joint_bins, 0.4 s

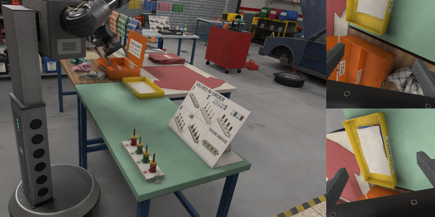R joints 115 -19 -120 116 -72 -12 -34, 455 -3 260, 51 -13 -85, -82 21 -53, 110. L joints 105 42 -117 130 -58 -33 67, 515 231 259, 52 -14 -85, -82 21 -53, 110. Torso joints 844. Base. Camera -495 -1384 697, 65 64 -41, 73 -67 11

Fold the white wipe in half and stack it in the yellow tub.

done
